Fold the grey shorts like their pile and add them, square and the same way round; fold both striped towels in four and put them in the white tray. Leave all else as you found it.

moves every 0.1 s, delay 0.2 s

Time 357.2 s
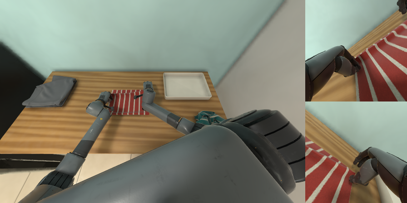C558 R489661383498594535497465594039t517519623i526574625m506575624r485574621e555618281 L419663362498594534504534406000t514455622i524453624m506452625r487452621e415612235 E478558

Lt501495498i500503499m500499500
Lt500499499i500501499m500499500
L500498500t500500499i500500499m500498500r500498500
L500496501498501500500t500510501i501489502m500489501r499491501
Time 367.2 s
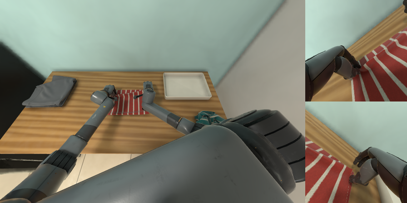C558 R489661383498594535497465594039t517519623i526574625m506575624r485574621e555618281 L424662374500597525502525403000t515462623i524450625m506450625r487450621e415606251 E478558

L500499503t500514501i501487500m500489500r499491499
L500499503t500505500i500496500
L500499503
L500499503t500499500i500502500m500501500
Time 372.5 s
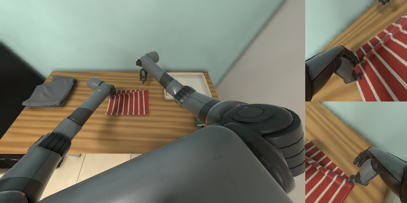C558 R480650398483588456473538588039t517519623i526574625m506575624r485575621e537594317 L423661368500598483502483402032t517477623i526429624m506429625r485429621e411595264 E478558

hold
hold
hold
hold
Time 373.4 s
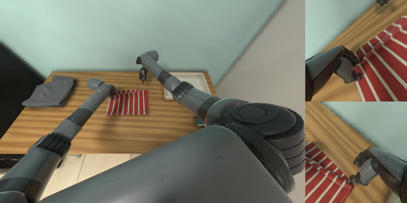C558 R480650399482587454472540587039t517519623i526574625m506575624r485575621e535591319 L422662368500599485502485401032t517477623i526429624m506429625r485429621e411596263 E478558

L499505498506500500500
L500504499507500500500
L501504499507500500500
L500504499506500500500
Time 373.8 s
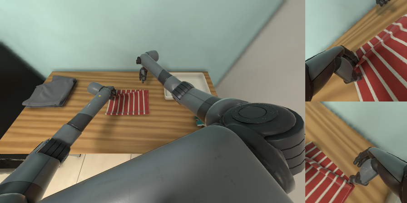C558 R480650399482587454472540587039t517519623i526574625m506575624r485575621e535591319 L422664368500600494502494400032t517477623i526429624m506429625r485429621e410599258 E478558

L500503499504500500500
L500501499503500500500
L500501499
hold
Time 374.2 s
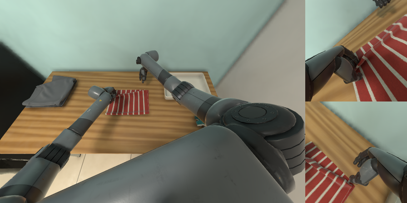C558 R480650399482587454472540587039t517519623i526574625m506575624r485575621e535591319 L422665368500600502502502400032t517477623i526429624m506429625r485429621e410601255 E478558

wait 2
L500501499
L500501498
L500501497
L500502498m500499500
L500503498t500501501
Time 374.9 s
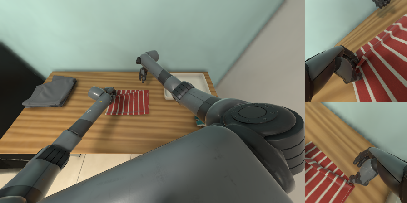C558 R480650399482587454472540587039t517519623i526574625m506575624r485575621e535591319 L423665367500600502502502400032t517477623i526429624m506429625r485429621e409602254 E478558

hold
L500504499t500502501
R500500500
Lt500503500
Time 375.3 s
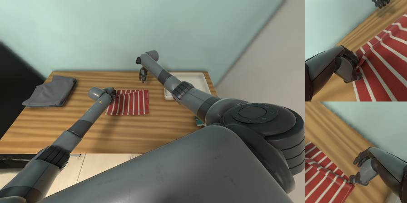C558 R480650399482587454472540587039t517519623i526574625m506575624r485575621e535591320 L422665367500600502502502400031t517476624i526429624m506428625r485429621e409602254 E478558

Lm500501500
Lt500504500
L500502499
L500500499
L499498500
L500497500
L500495499t500499500
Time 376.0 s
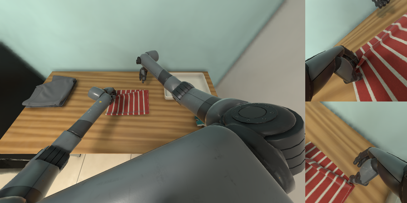C558 R480650399482587454472540587039t517519623i526574625m506575624r485575621e535591319 L422664367500600502502502400034t517479624i526429624m506429625r485429621e409602254 E478558

L500495498
L500497497t500498500
L500500496
L500502496
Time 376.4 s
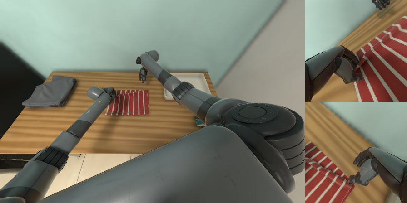C558 R480650399482587454472540587039t517519623i526574625m506575624r485575621e535591319 L423663366500600502502502400033t517478624i526429624m506429625r485429621e408602253 E478558

L500503498
L500504499
L501504500
L500503500
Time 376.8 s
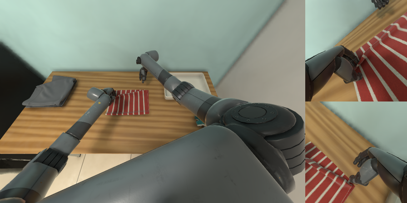C558 R480650399482587454472540587039t517519623i526574625m506575624r485575621e535591319 L422664365500600502502502400032t517478624i526429624m506429625r485429621e408602252 E478558

L500503500
Lm500499500
hold
hold
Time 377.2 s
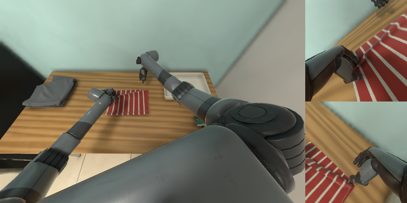C558 R480649399482587454472540587039t517519623i526574625m506575624r485575621e535591320 L422665365500600502502502400032t517478624i526429624m506430624r485429621e409602252 E478558

L500503501t500506500i501493501m500492501r499494500
L500503503t500514500i501486501m500485501r499489500
L500502503t500521499i502478500m500477500r499486500
L500503503t501528498i503473498m500472498r499484500
L499502503t501529497i503473496m500472497r498483500
L500502503t501523496i501486498m500479497
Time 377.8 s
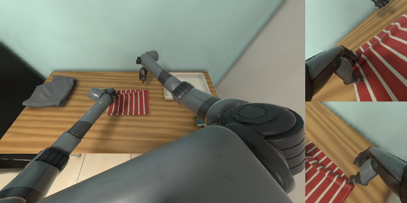C558 R480649399482587454472540587039t517519623i526574625m506575624r485575621e535591320 L422665366500600502502502400054t517487624i527418625m506417625r484419621e409602253 E478558

L500501503t501514497i500501501m500488498
L500500503t500505498i499508502m500504501
L500500503t499493502i499508502m500512503
L500500503t499491503i500505501m500507503r500502500
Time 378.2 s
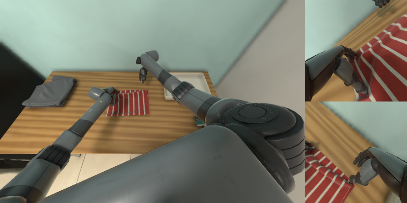C558 R480650399482587454472540587039t517519623i526574625m506575624r485575621e535591319 L422665367500600502502502400096t518518620i529397624m506388621r483403621e410602255 E478558

L500500503t500473506i499514502m500509502r500503500
L500500503t501459505i498524501m500513501r500504500
L500501503t502454501i498526499m500515500r500503500
L499503503t502464499i499518498m500512500r500505500
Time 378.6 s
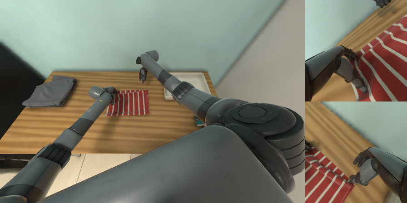C558 R480649399482587454472540587039t517519623i526574625m506575624r485575621e535591319 L422665369500600502502502400091t517509623i528405625m506398624r483404621e410601256 E478558

L499504503t502479494i499511497m500511499r501509500
L499504504t502479490i498520496m500526498r501513500
L499503504t500493495i499516498m500523499r501516500
L500502503t499503499i499509499m500515499r502517500
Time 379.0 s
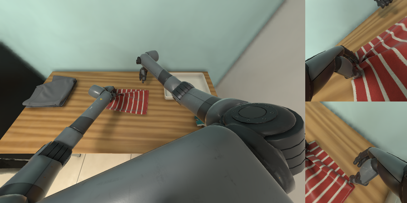C558 R480649399482587454472540587039t517519623i526574625m506575624r485575621e535591320 L422664370500600501502501400027t518466625i526431624m506414625r484410621e411601258 E478558

Lt499509502i500502500m500504500r502518500
Lt499507502i500500501r502517500
Lt500506502i500499501
Lt500505501i500499501r501507499
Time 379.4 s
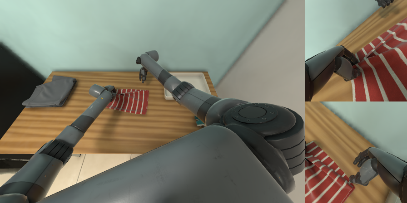C558 R480649399482587454472540587039t517519623i526574625m506575624r485575621e535591319 L422665372500600502502502400009t517464621i524443623m506435623r485430621e412600259 E478558

Lm500500501r500504499
Lt500503501
hold
Lt500502501
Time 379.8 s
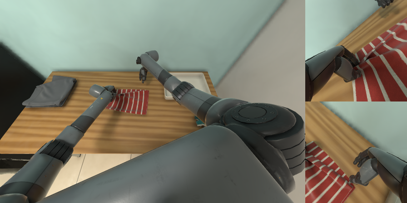C558 R480649399482587454472540587039t517519623i526574625m506575624r485575621e535591319 L422665372500600502502502400015t517471623i524443624m506435624r487443621e412600259 E478558

hold
L500501499t500504501i500496502m500497501r500497501
L500499499t499513501i501484502m500487501r499484502
L500498500t500522501i502474502m500479501r497472501
Lt500522500i503472500m500482500
L500499500i502476498m500482499
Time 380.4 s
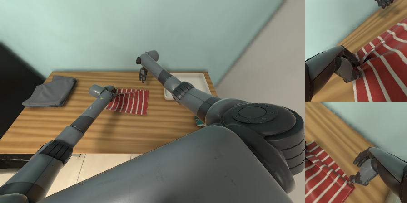C558 R480650399482587454472540587039t517519623i526574625m506575624r485575621e535591319 L422664371500600502502502400038t517481624i526430626m506425625r485429623e412600259 E478558

L500499500i501487498m500491499r499490499
Li500497499m500496499
Li500502500
Lt500501500m500501500
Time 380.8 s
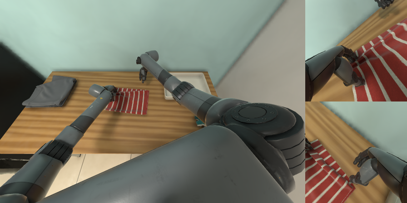C558 R480650399482587454472540587039t517519623i526574625m506575624r485575621e535591319 L422664371500600502502502400071t517496624i528407624m506409624r484411621e411600258 E478558

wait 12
L500497502t500497500i500504500m500503500r500503500
L500494505t500496500i499505500m500505500r500504500
L500491505t500496500r500504500
L500489504t500494500i500504500m500502500r501506500
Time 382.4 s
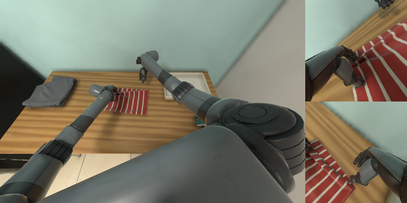C558 R480650399482587454472540587039t517519623i526574625m506575624r485575621e535591319 L422663372500600502502502400068t517496624i527412624m506411624r484411621e412599259 E478558

L500486503t501477498i499513499m500506499r501507500
L500486502t500497500i500503500m500501500r500501500
L499485501t500504500i500497500
L499485500
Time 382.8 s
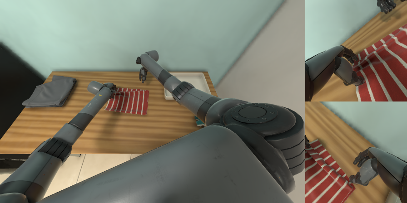C558 R480650399482587454472540587039t517519623i526574625m506575624r485575621e535591319 L423659374500600502502502400055t517488624i527418624m506415624r484417621e411599260 E478558

L500488500
L501491500
L500495500
L500498500
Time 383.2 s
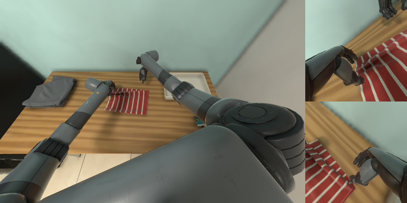C558 R480650399482587454472540587039t517519623i526574625m506575624r485575621e535591319 L422652374500600502502502400059t517491624i527415624m506416624r484416621e409597260 E478558

hold
hold
L500500497
L501501494499500500500e495498497
L502501490497501500500e494499495
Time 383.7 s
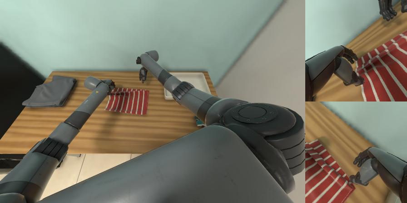C558 R480650399482587454472540587039t517519623i526574625m506575624r485575621e535591319 L422651374500600502502502400060t517491624i527415624m506415624r484415621e409597260 E478558

L503501487497502500500e495501493
L502503484496502500500
L501504484496502500500
L501506484496502500500
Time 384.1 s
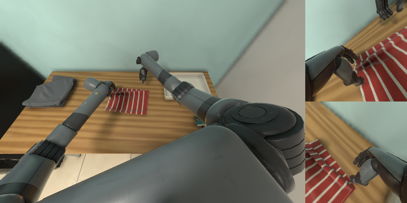C558 R480650399482587454472540587039t517519623i526574625m506575624r485575621e535591319 L423652369500600498500498400060t517491624i527415624m506415624r484415621e406598256 E478558

L500507485495503500500
L499508487495503500500
L500509490496503500500
L500510495497502500500
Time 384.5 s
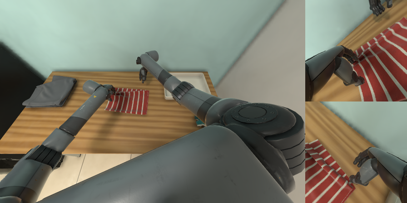C558 R480650399482587454472540587039t517519623i526574625m506575624r485575621e535591319 L423655362499600491496491400060t517491624i527415624m506415624r484415621e404598254 E478558

L500511500
L501510503
L500508504
L500506506
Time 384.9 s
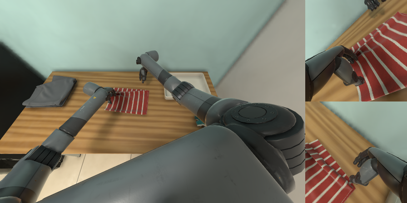C558 R480650399482587454472540587039t517519623i526574625m506575624r485575621e535591319 L423660360499599488494488401060t517491624i527415624m506415624r484415621e405598254 E478558

L500504508
L501502510
L501501510
L501501511
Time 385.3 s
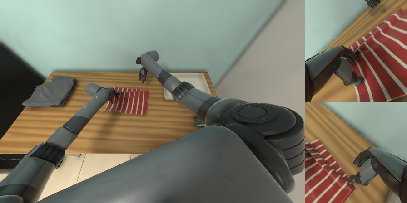C558 R480650399482587454472540587039t517519623i526574625m506575624r485575621e535591319 L423662363499599488494488401060t517491624i527415624m506415624r484415621e408598258 E478558

L501501511
L500501510
L500500509
L500500509
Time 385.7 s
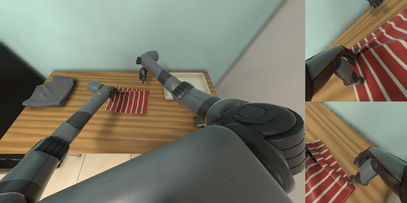C558 R480650399482587454472540587039t517519623i526574625m506575624r485575621e535591319 L424663367499599488494488401060t517491624i527415624m506415624r484415621e410597262 E478558

L501499510
L501500509
L500500509
L501500509
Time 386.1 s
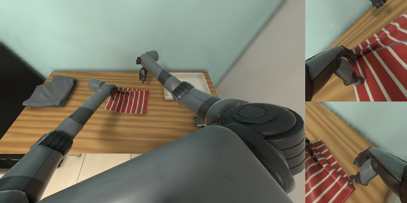C558 R480650399482587454472540587039t517519623i526574625m506575624r485575621e535591319 L424663372499599488494488401060t517491624i527415624m506415624r484415621e413594267 E478558

L501499509
L500498509
L501497509
L501494508
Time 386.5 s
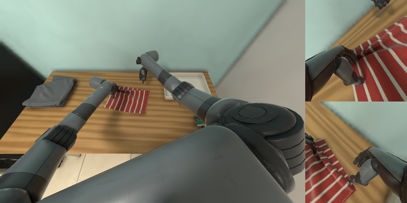C558 R480650399482587454472540587039t517519623i526574625m506575624r485575621e535591319 L424663376499599488494488401060t517491624i527415624m506415624r484415621e417592271 E478558

L501492507
L500493506
L500495504
hold
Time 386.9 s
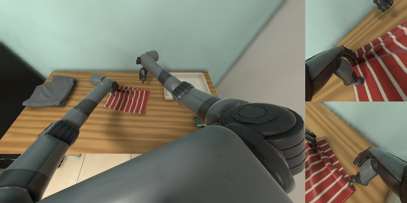C558 R480650399482587454472540587039t517519623i526574625m506575624r485575621e535591319 L425660380499599488494488401060t517491624i527415624m506415624r484415621e419590274 E478558

hold
hold
R500498496501501499500t500503500i500498500r500499500 L500498499t500494500i499506500m500505500r500505500
R500497490502502499500t500507499i500495499m500498500 L500496499500501500500t500489500i499512500m500511500r501511500
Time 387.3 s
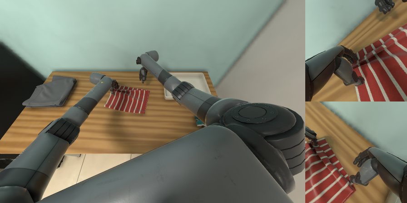C558 R480650399482587454472540587039t517519623i526574625m506575624r485575621e535591319 L424659381499599488494488401060t517491624i527415624m506415624r484415621e419589275 E478558

R501497481503502499500t500501500i500499500 L499494497t500495500i500503500m500501500r501506500
R502495474505503498500i500501500m500499500 L499491496501501500500t501482497i499509499m500504499r500505500
R502493468506504497500 L498490494502501500500t500499500i500503500m500503500r500503500
R501493464507505497500 L497489492t500497500m500505500
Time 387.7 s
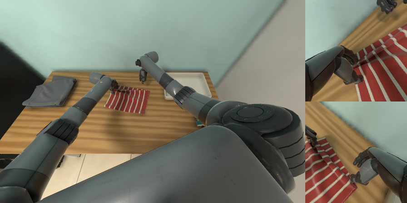C558 R480649395482589457475538589032t517523623i526571624m506573624r485574621e539597315 L424658380499599488493488401044t517484624i526423625m506423624r485423621e417589274 E478558

R500495461507505496500 L496490490501501499500i500501501m500504501
R500496461507505496500 L496491489502502499500t501490498i500506499m500502499
R500498461507505496500 L495493487502502500500t502476493i499514497m500505498
R500500462507506496500 L494493484502503500500t500502500i500499500m500501500
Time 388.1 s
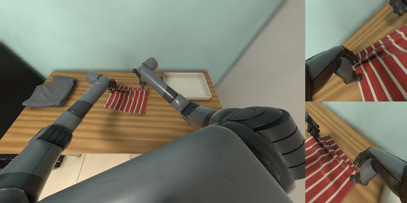C558 R481646378485594470485528595036t517521623i526573625m506573624r485574621e549611298 L423653376499600491491491401037t517479623i526427625m506426625r485426621e410592267 E478558

R500501461507506495500e511512473 L493494481503503499500t499509502e480504478
R499502461507506495500 L491495479503503499500
R499503463506506495500 L490496477503503499500
R499504466506506495500 L491496476503503499500
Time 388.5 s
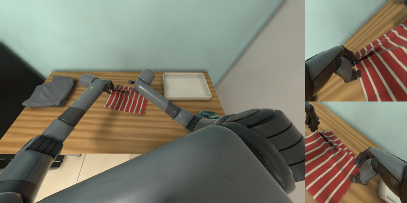C558 R481646362489598483495517599036t517521623i526573625m506573624r485574621e553616285 L420650369499600495487495401032t517476623i526428624m506427624r485426621e402594257 E478558

R500505470506505495500 L492498479502503500500
R500506473506505496500 L493499482502503500500
R500506477504504497500 L494502484501503499500
R499508480502503498500 L494505486500502499500
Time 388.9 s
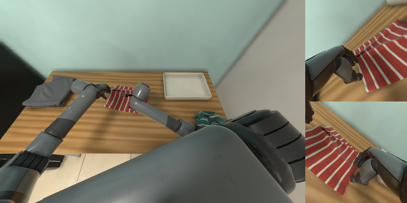C558 R481648348495600494505506600036t517521623i526573625m506573624r485574621e556619275 L416648359499600500482500402036t517479624i526427625m506427624r485426621e396595246 E478558

R499510481502502498500 L495507487500502500500
R500511483502502498500 L496509488501502500500
R500511486501502499500 L498510490
R500510489501502499500 L497511491500501500500
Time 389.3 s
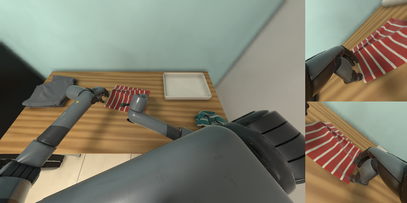C558 R481651340498600499509502600036t517521623i526573625m506573624r485574621e556620271 L414650354500600501479501402036t517479624i526427625m506427624r485426621e394595241 E478558

R500509492502502499500e503500498 L498511493
R499508494 L498509495500501500500
R500506497 L499506497
R500504498500500500500 L500504499
